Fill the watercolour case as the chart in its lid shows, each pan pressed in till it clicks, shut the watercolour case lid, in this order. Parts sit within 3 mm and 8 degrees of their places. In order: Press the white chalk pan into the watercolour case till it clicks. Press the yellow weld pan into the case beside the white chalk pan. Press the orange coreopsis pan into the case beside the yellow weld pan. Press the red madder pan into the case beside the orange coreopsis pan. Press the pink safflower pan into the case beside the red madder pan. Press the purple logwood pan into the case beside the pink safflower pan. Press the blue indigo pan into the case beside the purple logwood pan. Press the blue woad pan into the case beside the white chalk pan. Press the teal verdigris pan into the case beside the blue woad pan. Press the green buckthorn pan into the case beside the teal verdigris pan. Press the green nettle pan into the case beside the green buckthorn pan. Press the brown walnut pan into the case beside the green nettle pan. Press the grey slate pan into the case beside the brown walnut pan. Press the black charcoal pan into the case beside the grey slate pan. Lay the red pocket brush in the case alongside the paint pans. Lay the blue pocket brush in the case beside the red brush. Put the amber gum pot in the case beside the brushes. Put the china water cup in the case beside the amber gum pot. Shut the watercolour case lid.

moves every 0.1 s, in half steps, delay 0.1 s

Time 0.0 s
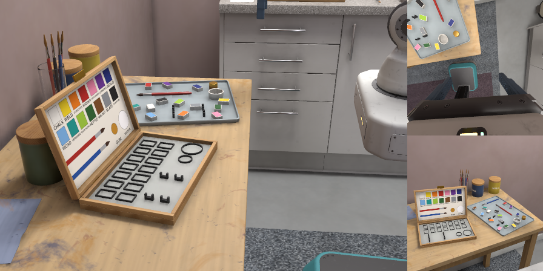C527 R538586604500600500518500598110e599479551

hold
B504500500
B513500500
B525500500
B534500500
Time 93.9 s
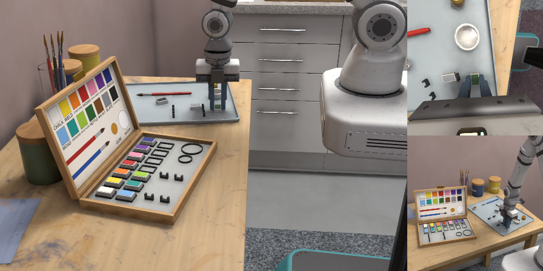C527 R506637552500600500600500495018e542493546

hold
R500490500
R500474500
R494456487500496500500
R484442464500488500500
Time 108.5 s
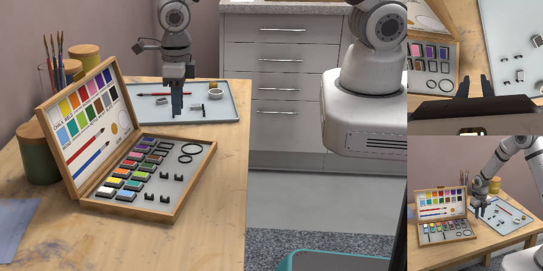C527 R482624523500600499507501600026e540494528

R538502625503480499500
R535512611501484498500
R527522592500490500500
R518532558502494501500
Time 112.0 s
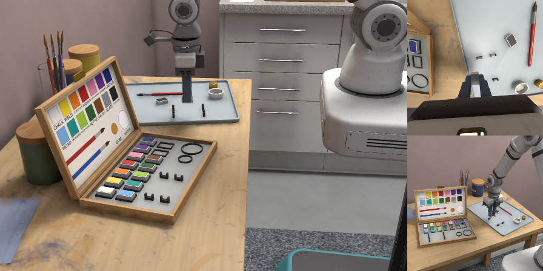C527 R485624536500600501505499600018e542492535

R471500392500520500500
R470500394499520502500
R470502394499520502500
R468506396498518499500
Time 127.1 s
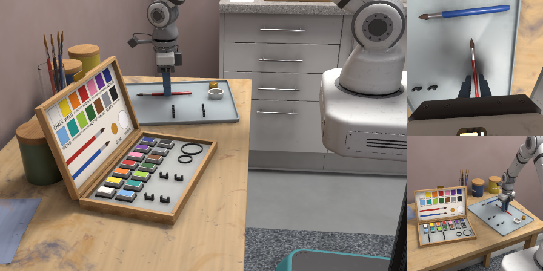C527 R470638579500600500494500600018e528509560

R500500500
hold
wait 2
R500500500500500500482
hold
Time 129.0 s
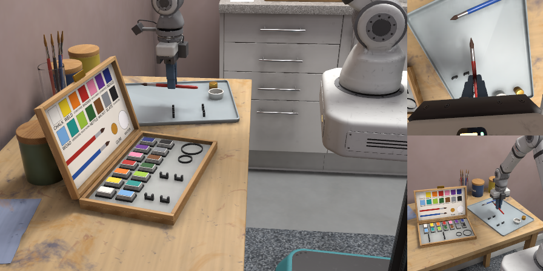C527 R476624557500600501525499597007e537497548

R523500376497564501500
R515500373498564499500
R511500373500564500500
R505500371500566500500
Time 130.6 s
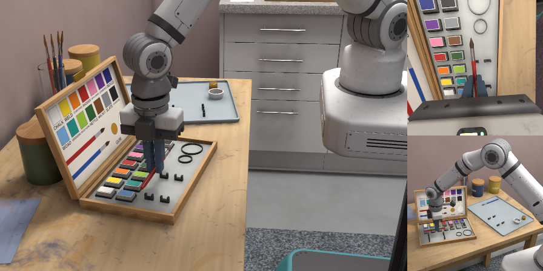C527 R473628455501600500596500471007e534510495

hold
hold
hold
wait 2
R501500503
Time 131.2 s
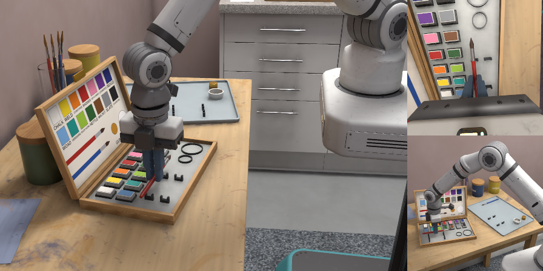C527 R473631455500600500596500471007e533512493

hold
hold
R500500500
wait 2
R503502499
R503504499
R503510499
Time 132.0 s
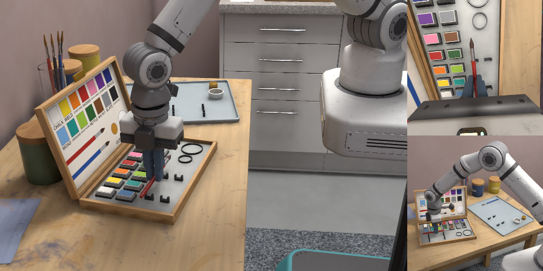C527 R473631455500600500596500471007e533512493

R503514499
R503514499
R500510500
R500508500
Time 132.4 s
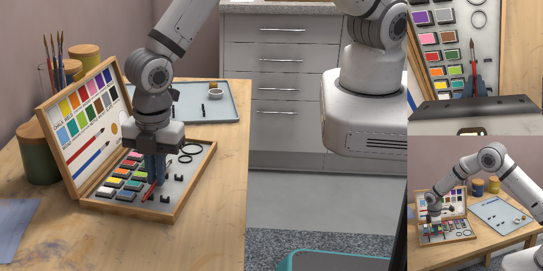C527 R474633455500600500596500471007e532513492

R500506500
hold
hold
R500502500500500500511
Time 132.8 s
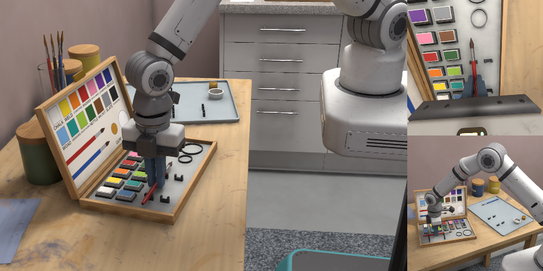C527 R474635455500600500596500471007e532514492

hold
hold
hold
R502490501
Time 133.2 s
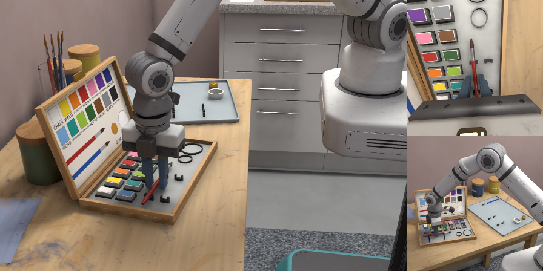C527 R474635455500600500596500471018e532514492

R502472501
R503458521500498500500
R508452555500496500500
R514460591500492500500
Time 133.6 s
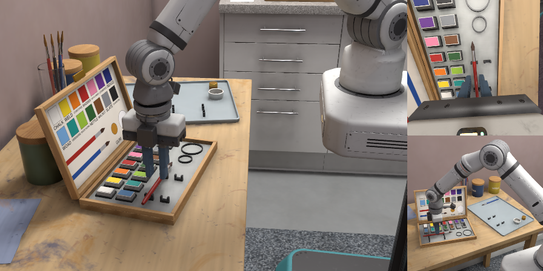C527 R474629458500600500596500472018e534511494

R517476617500486500500
R518492629501482498500
R520498635501482498500
R520500635500482500500
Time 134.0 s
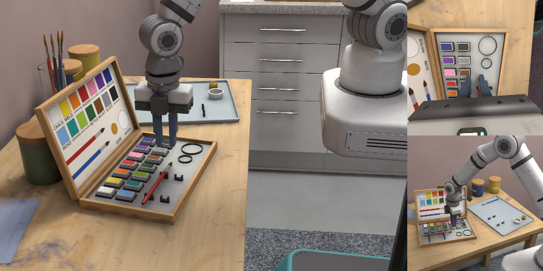C527 R478625483500600500598500482018e537501507

R520500635500482500500
R513500635501482498500
R503500636501482498500
R487500634502482501500
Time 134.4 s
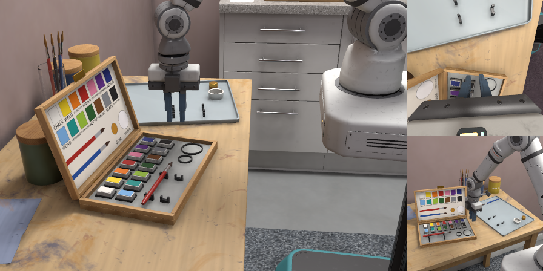C527 R481625508500600499600500493018e539495522

R469500629502482501500
R449500624503486499500
R432500618
R420500610500498500500
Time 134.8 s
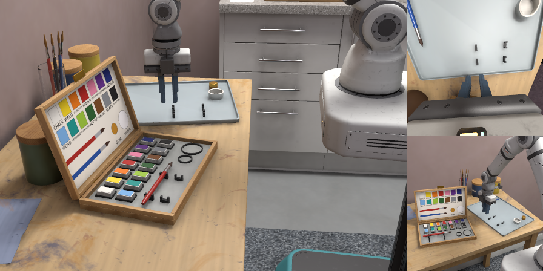C527 R473625539500600500600500506018e536496536

R409500604
R405502599
R402502597
R408506591
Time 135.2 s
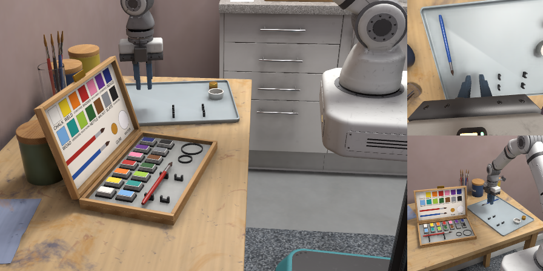C527 R454625561500600499600500507018e527506548

R419514581502500501500
R439526561
R465534533
R486528510
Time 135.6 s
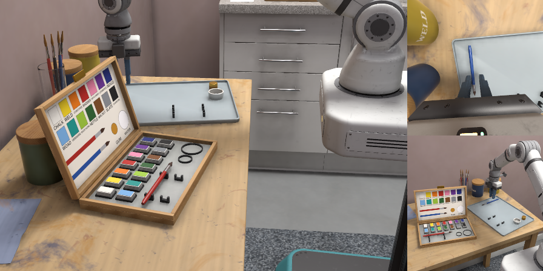C527 R439629576500600499600500507018e517521556

R496514502
hold
hold
R501498498
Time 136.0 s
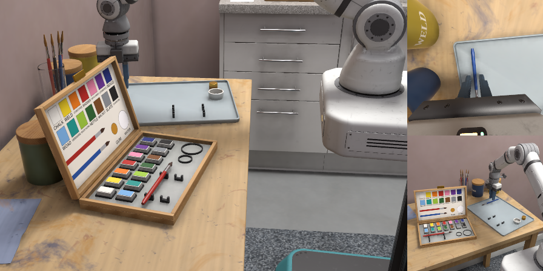C527 R438631577500600500600500507018e515525558

hold
hold
R501498498
hold
hold
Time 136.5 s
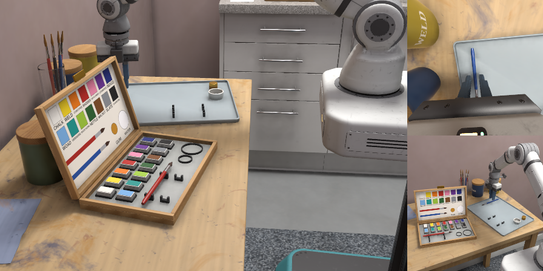C527 R438631577500600500600500507018e515525557

hold
R499514497
R498528496
R499534497
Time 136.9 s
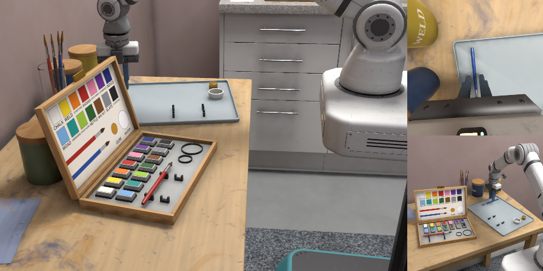C527 R438633576500600500600500507018e515525557

R500528500
R502516501
hold
hold
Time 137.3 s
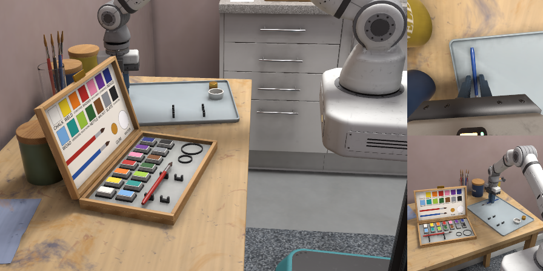C527 R438638576500600500600500507018e513528558

hold
R500498500500500500482
hold
hold
hold
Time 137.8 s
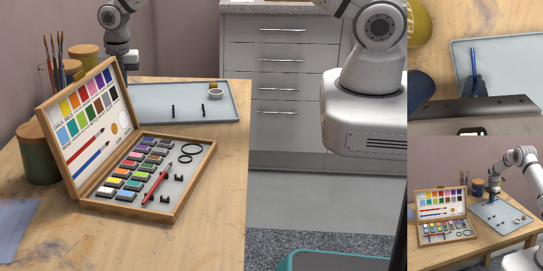C527 R438638576500600500600500507008e513528558

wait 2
R501490498
R501474498
R511454490500496500500
R529438473500490500500
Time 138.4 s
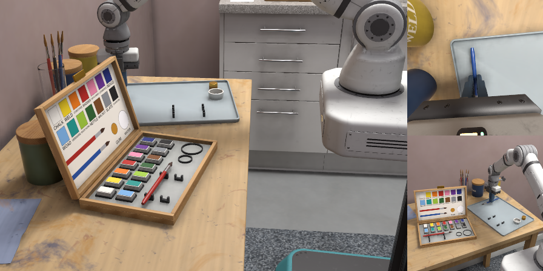C527 R438636576500600500600500507007e514527557

R551442449500474500500
R572462427500454500500
R582484417499438497500
R582494417499430497500
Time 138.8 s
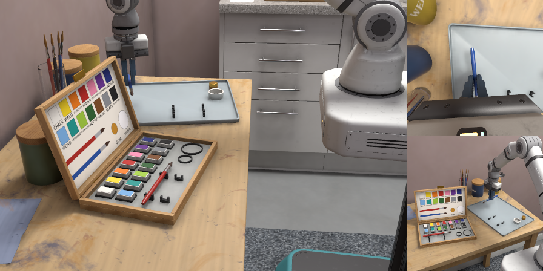C527 R448625566499600500597501526007e522512551

R580498420498428499500
R580500420498428499500
R575500417500428500500
R568500413500428500500
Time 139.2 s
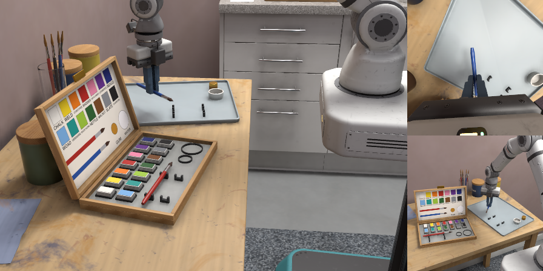C527 R465624549500600500571500571007e531501543

R562498409499428497500
R553498403499428497500
R542500399498428499500
R532500395498428499500
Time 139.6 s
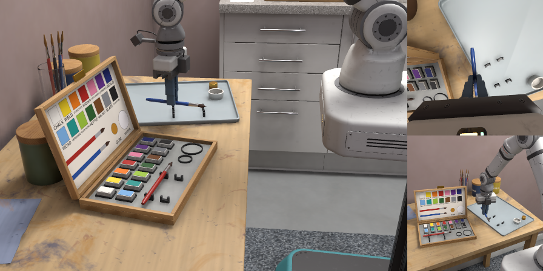C527 R478624530500600500525500597007e538495532

R522500393500428500500
R511500391500428500500
R502500391498428499500
R498500390498428499500
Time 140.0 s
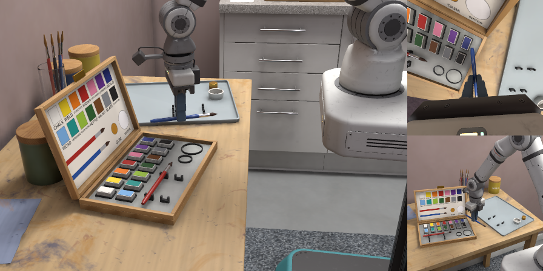C527 R483624507500600501471499596007e541494521

R496500389498428499500
R494498388498428499500
R495500386498428499500
R493500383499430502500
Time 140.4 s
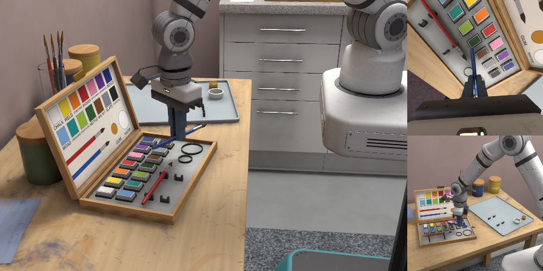C527 R483624483501600501426500567007e540498509

R495506384499444502500
R497514392500464500500
R496522420498482499500
R498530454497492501500
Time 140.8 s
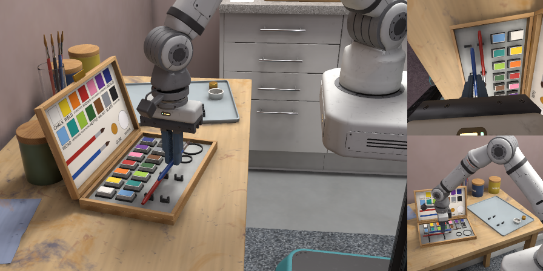C527 R482626458500600501405500532007e539504496

R499526483
R500514496
hold
hold
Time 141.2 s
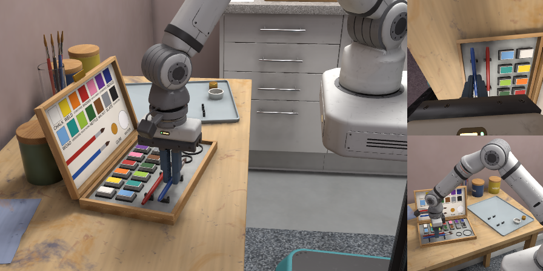C527 R482631452500600500404500529007e537509492

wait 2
R501500503
hold
R499500502
hold
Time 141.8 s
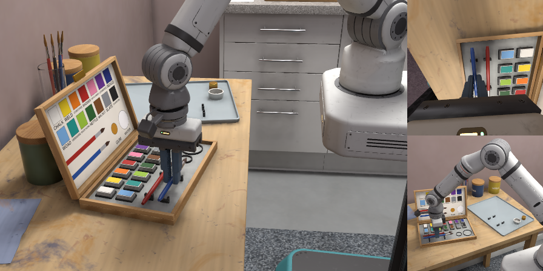C527 R482631452500600500404500529007e537509492

hold
hold
R500508500
R500516500
R500518500
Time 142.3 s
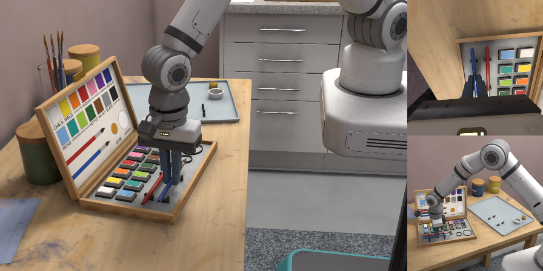C527 R482632452500600500404500529007e537509492

R500514500500502500500
R500508500
R500506500
hold
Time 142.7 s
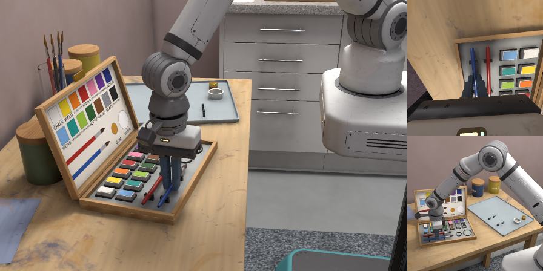C527 R482635452500600500405500530007e536511491

hold
R500504500501500498519
hold
hold
hold
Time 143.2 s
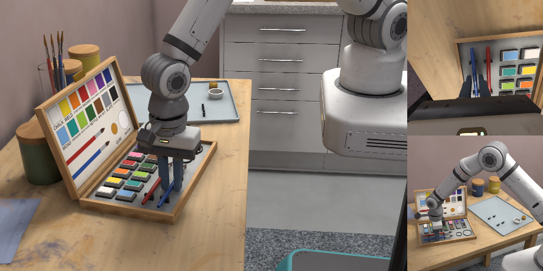C527 R482635452500600500405500530015e535511491

hold
hold
R500490500
R502472501
R503456521499502502500
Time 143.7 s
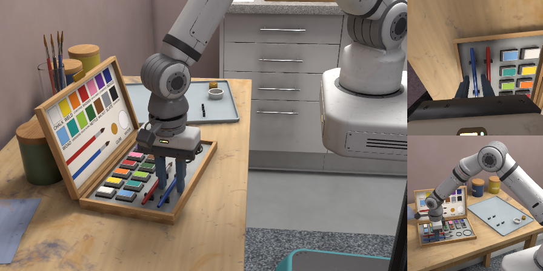C527 R481634452500600500405500530026e536511491

R508450555500506500500
R514458591500516500500
R519476618500528500500
R522492631500538500500
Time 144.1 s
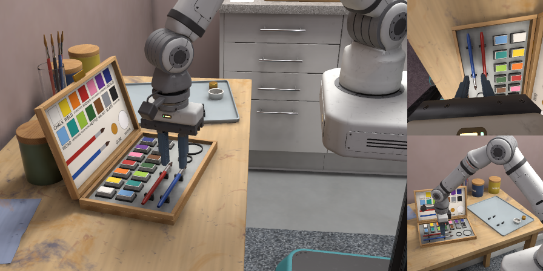C527 R483625463500600500406500535026e540502499

R522498634501542498500
R522500634501544498500
R522500634502546501500
R523500637502546501500
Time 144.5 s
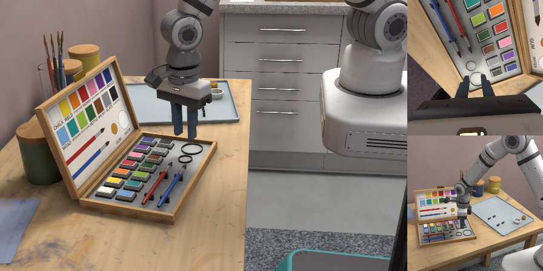C527 R487624488500600499418501558026e543494514

R521498636503546499500
R521500636501546498500
R522500634500546500500
R521500636502546501500
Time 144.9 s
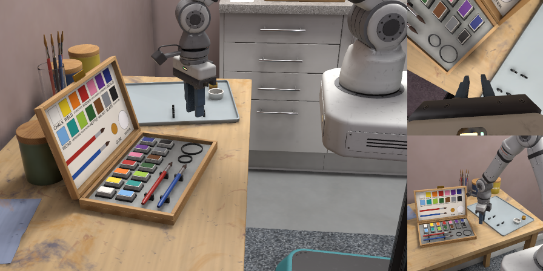C527 R492624517500600500442500582026e546490528

R521498636503546499500
R520500635501546498500
R520500635501546498500
R521500636503544499500
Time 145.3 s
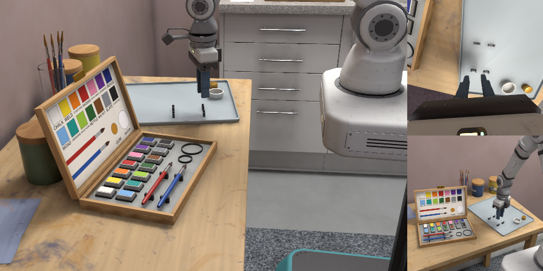C527 R497624549500600499477501597026e548488543

R521502636503542499500
R518508629502534501500
R516516618502522501500
R512526587501512498500
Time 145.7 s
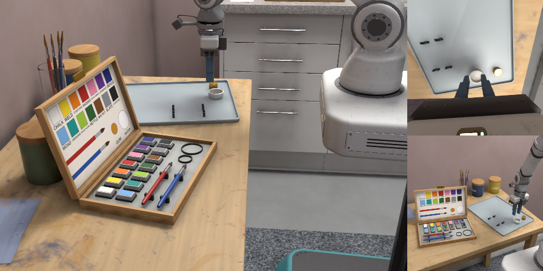C527 R501625577500600499507501600026e550490557

R506536546
R501532517
hold
R499502502502500501500
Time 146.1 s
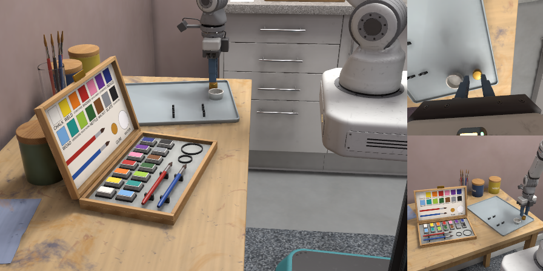C527 R503631590501600499513501599026e547494565

hold
hold
R500500500500500500510
hold
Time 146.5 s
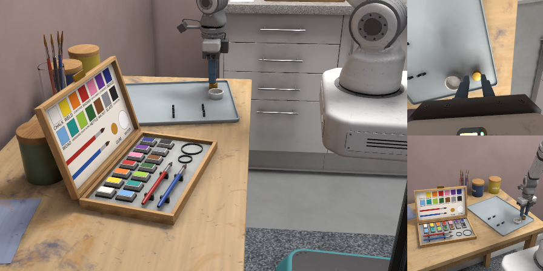C527 R503632590500600500513500599026e547495565

hold
hold
R499502502
R500504504
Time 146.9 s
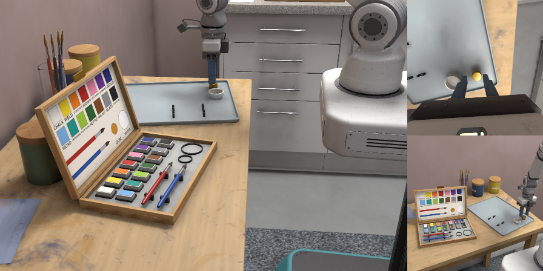C527 R503632590500600500513500599036e547495565

R500508507
R500512504
R501516503
R500518500
